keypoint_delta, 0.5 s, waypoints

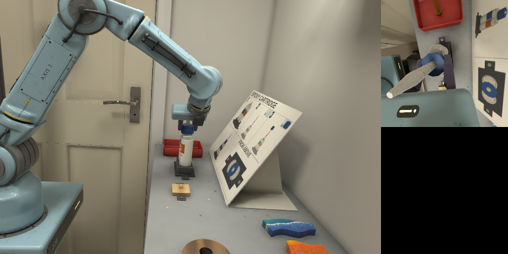R 30 221 823, -7 81 59, 99 0 13, 38. Camera 1222, 2 26 97, 100 -9 0

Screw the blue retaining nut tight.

R500500500486499499514501499
